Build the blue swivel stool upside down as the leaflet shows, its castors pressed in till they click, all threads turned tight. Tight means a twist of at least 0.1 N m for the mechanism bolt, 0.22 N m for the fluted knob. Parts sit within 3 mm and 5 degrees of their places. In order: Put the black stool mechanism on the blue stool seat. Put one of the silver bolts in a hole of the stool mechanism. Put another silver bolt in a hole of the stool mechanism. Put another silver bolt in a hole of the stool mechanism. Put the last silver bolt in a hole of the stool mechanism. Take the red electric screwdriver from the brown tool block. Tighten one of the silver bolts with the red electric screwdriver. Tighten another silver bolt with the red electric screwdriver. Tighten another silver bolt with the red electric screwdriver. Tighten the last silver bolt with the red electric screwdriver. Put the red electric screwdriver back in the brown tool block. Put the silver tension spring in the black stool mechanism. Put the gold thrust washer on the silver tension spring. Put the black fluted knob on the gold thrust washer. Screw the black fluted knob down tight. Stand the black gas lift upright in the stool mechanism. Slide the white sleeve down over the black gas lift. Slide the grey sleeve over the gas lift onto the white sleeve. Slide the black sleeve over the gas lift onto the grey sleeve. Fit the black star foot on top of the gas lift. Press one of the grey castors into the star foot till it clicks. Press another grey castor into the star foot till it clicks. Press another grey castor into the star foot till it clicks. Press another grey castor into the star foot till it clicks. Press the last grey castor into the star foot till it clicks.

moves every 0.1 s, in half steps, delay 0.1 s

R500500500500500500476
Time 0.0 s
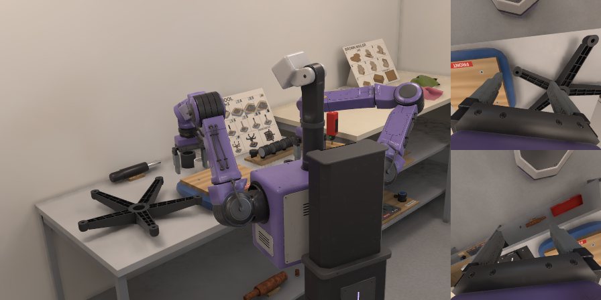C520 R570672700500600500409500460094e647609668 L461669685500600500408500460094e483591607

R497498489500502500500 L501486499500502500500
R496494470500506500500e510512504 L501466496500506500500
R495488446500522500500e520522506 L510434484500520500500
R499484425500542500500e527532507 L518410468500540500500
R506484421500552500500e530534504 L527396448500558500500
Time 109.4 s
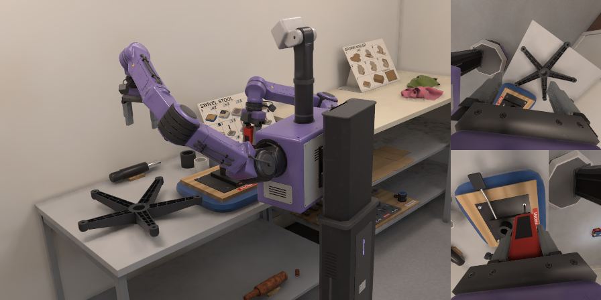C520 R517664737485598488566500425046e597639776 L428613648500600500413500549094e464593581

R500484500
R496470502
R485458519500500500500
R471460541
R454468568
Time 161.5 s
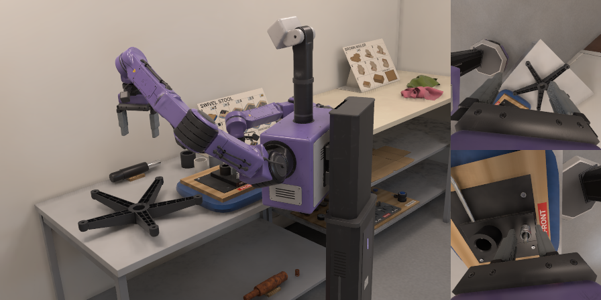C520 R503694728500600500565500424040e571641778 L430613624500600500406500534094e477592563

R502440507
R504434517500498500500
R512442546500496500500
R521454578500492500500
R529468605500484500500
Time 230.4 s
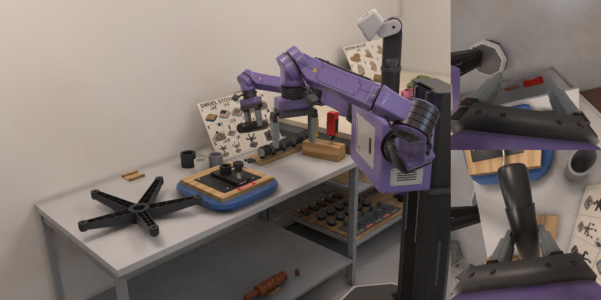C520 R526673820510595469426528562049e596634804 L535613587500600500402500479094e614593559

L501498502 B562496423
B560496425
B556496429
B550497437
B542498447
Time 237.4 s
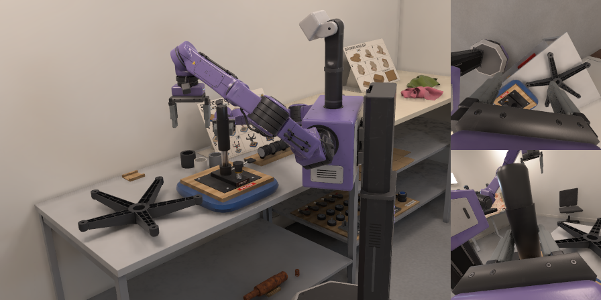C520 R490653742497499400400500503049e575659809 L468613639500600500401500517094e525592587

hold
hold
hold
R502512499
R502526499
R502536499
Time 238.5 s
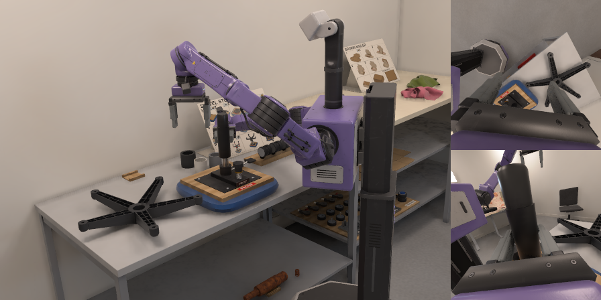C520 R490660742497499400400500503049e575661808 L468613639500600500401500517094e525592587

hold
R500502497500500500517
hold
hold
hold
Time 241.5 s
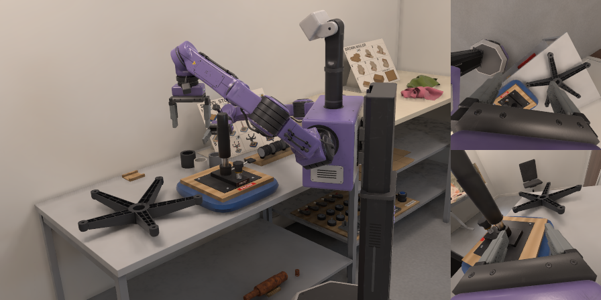C520 R476676780461533414410507544076e580654813 L468613639500600500401500517094e525592587

R443570602536558485500
R448570596533554487500
R460562576524540492500
R472552552515524496500
R485534527
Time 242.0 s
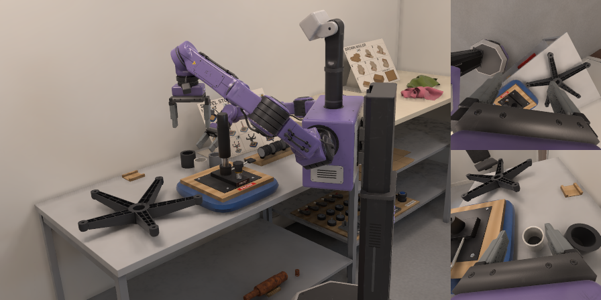C520 R465690799438555443433501574076e581652814 L468613639500600500401500517094e525592587

R493518511
hold
hold
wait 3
R501504494
R501510489500502500500
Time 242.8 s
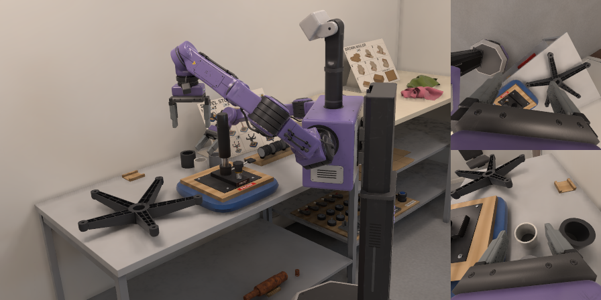C520 R464693802437556446435500576076e580653813 L468613639500600500401500517094e525592587

R498522484
R492532486
R485544484
R479552483
R482550483
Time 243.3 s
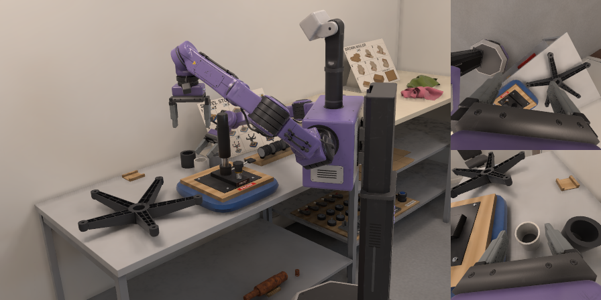C520 R463698799437556446435500576076e579655812 L468613639500600500401500517094e525592587

R485544487
R490526490
R495514496
hold
R500502500
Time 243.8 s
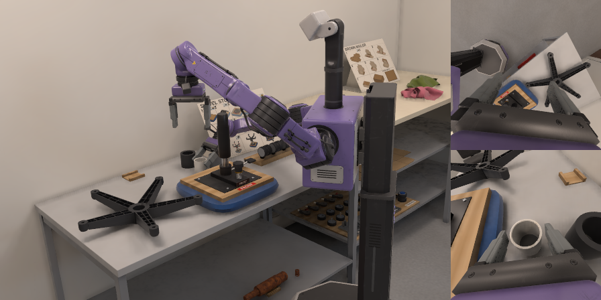C520 R460706796437556446435500576076e575659809 L468613639500600500401500517094e525592587

hold
R500500500502500499479
hold
hold
hold
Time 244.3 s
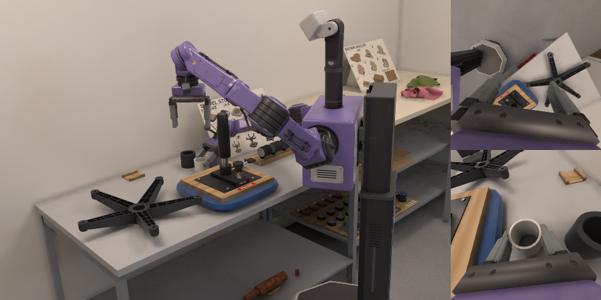C520 R460706796437556447435500576058e575659809 L468613639500600500401500517094e525592587

R500500500500500500496
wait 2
R502478499
R502452499
R502414496500496500500
R504386492500492500500
R506368488500488500500
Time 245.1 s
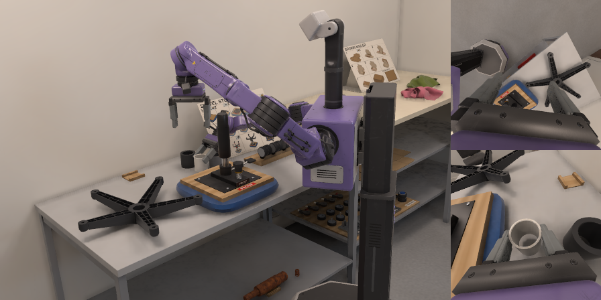C520 R460700796437556447435500576058e576656811 L468613639500600500401500517094e525592587

R509362483500486500500
R513364477502482499500
R516364472502480499500
R519366465502480499500
R523368457500480500500
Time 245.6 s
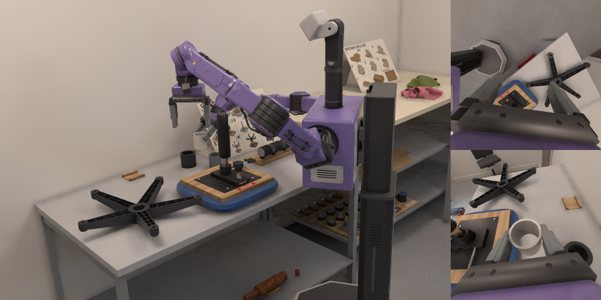C520 R461674793442557442429499570058e576644813 L468613639500600500401500517094e525592587

R525370450500480500500
R528372445500480500500
R532376440500480500500
R537380433500480500500e492462493
R541386425499480498500e488464491
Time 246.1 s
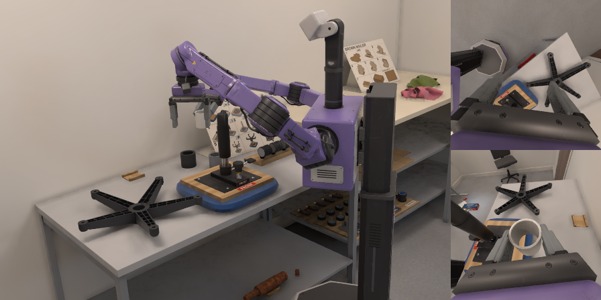C520 R467647784451558434419499559058e574634813 L468613639500600500401500517094e525592587

R543390421499480498500
R547398413499480498500
R550408408498480501500
R555420397498480501500
R558436392498480501500
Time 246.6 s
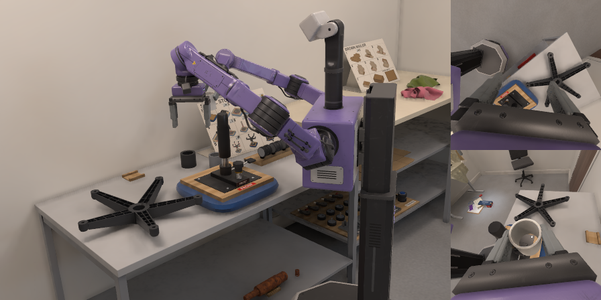C520 R475623767462558428412500547058e573626811 L468613639500600500401500517094e525593588

R558464392498484501500
R552496404498488501500
R539526429497492500500
R524540459
R511536481
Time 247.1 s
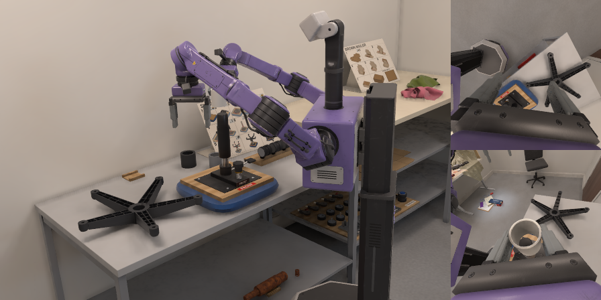C520 R488615744470557423407499536058e573625811 L468613639500600500401500517094e525593588

R504522495
hold
hold
hold
hold
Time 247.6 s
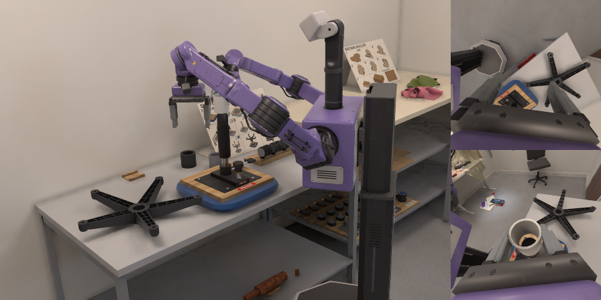C520 R489619742471556423406500535058e574627812 L468613639500600500401500517094e525593588

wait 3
R499500498
R499504498
R500510500
R502520499
R503530500
R500544500
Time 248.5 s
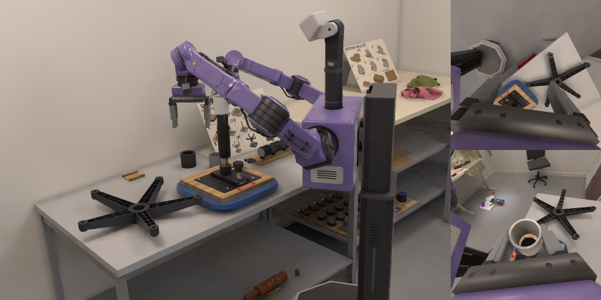C520 R489620742471556423406500535058e575628812 L468613639500600500401500517094e525593588

R500566500
R500588500
R501604502
R501612502
R500616503
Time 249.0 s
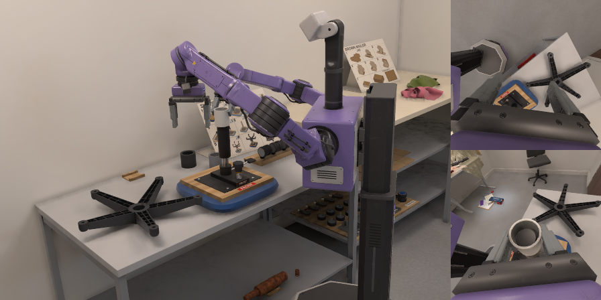C520 R489635741471556422406500535059e578634814 L468613639500600500401500517094e525593588

R501614502
R501612502502500499500
R501612502
R501612502
R501614502e505542496
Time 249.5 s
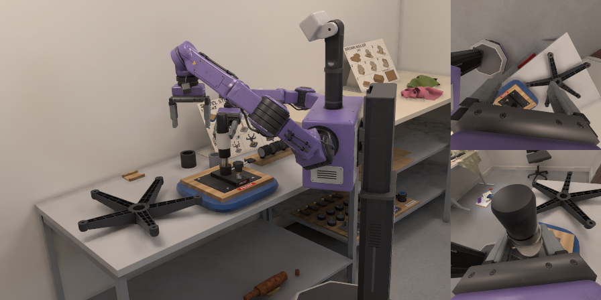C520 R489657742471556422406500535058e582642816 L468613639500600500401500517094e525593588

R501610502
R501604502
R500582500
R500560500
R500532500
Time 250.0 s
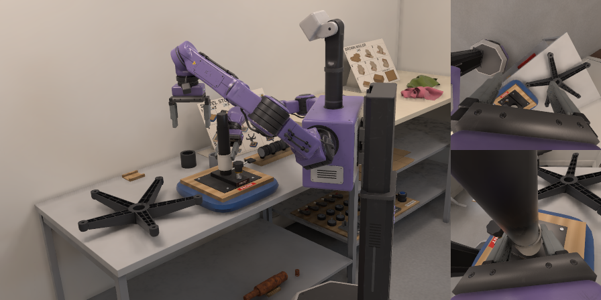C520 R489682742471557423406500535058e583650815 L468613639500600500401500517094e525593587

hold
hold
hold
R500498500500500500516
hold
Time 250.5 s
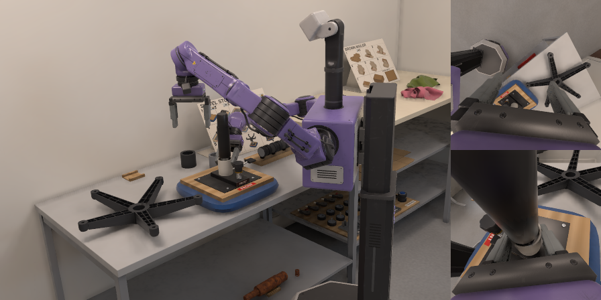C520 R489686742471557423406500535058e583651815 L468613639500600500401500517094e525593587

hold
hold
R500500500
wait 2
R507488515
R513476533
R520458555
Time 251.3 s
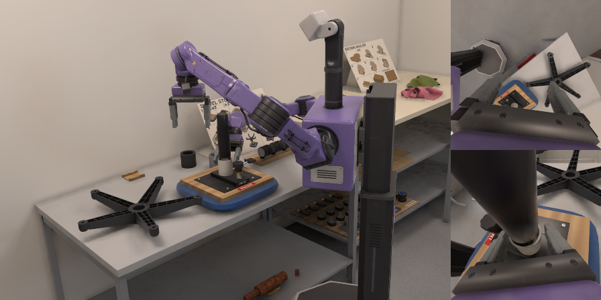C520 R490685743471557423406500535074e584651815 L468613639500600500401500517094e525593587

R520452568
R499454574
R469462574500502500500
R434474579500506500500
R411486584500510500509
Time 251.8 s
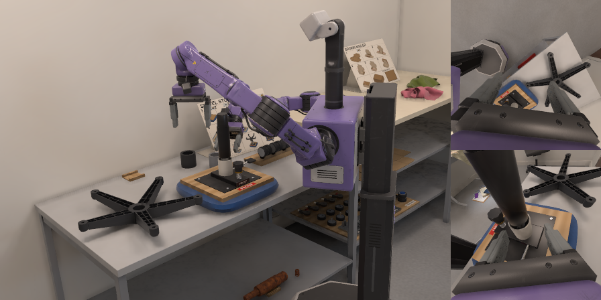C520 R489676758471557423406500535074e588647817 L468613639500600500401500517094e525593587

R401496591500512500500
R403502597500514500500
R418510606501514502500
R434516614501516502500
R460524625501516502500
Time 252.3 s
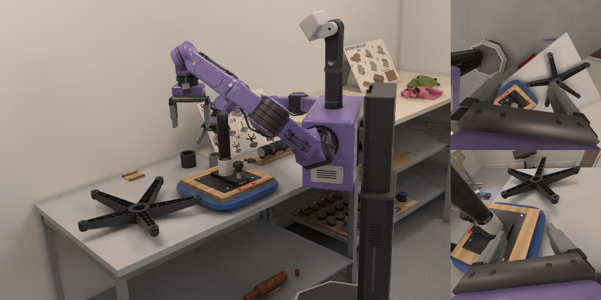C520 R470676778464556425410500543083e575646812 L468613639500600500401500517094e525593587

R485530628500516500500
R515536627500514500500
R537542620500514500500
R557550610500512500500
R566554595500512500500
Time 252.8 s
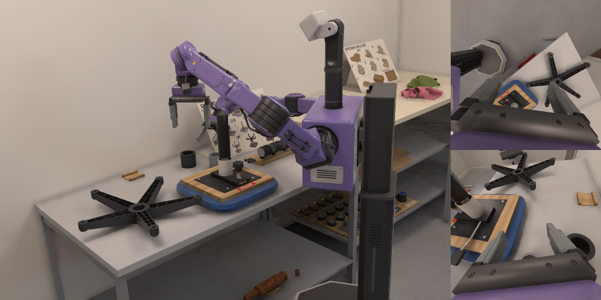C520 R470683804457556429415500552083e571646810 L468613639500600500401500517094e525593587

R559556570
R543550545
R523534520500502500500
R511518507
hold
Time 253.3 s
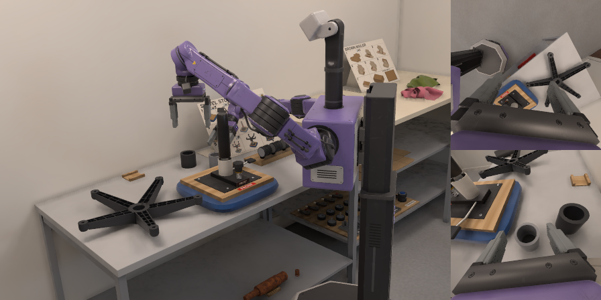C520 R480693816453556431417500556083e578650813 L468613639500600500401500517094e525593587

hold
hold
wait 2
R495514494
R493530488
R490548480
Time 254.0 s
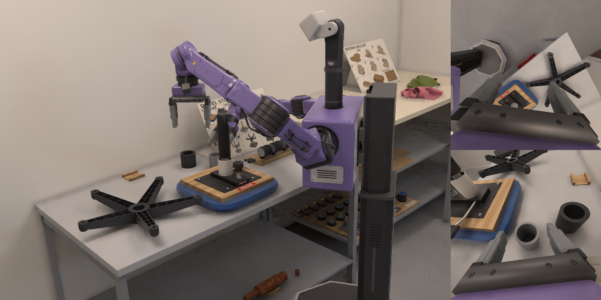C520 R480693816453556432417500556083e578650813 L468613639500600500401500517094e525593587

R487558477
R486556475
R488548479
R492530486
R497516492
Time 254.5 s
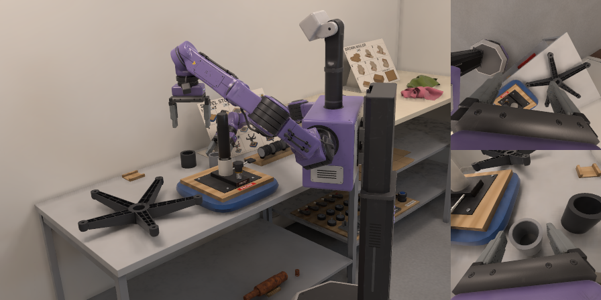C520 R477705811453556431417500556083e575655811 L468613639500600500401500517094e525593587

hold
hold
R500500500
R500500500502500499479
hold
hold
